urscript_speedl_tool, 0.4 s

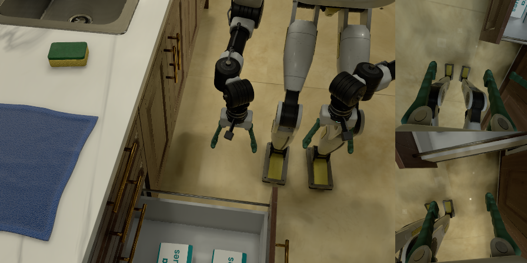R 120 1206 975, 0 100 1, -99 0 15, 124. L 405 1116 901, 0 100 1, -99 0 15, 124. Camera 1518, 0 76 65, 100 0 0

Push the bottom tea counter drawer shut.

speedl(in_tool([0.004, 0.001, 0.003, 0.00, 0.00, 0.00]), a=5) # right
rq_move(0) # right
speedl(in_tool([0.001, -0.001, 0.003, 0.01, 0.02, 0.00]), a=5) # left
rq_move(0) # left
